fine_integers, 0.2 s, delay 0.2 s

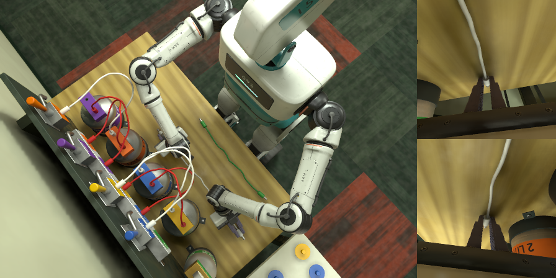R 423 -172 17, 1 -54 -84, 100 1 0, 16. L 452 349 18, 7 64 -77, -99 12 0, 15. Base. Camera 499 213 1354, -16 -17 -97, -75 67 0
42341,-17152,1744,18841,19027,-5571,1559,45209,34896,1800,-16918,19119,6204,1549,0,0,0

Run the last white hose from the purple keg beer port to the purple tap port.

41824,-16964,2245,18749,19102,-5543,27,44785,34874,2404,-16922,19117,6207,0,-2,-2,-1
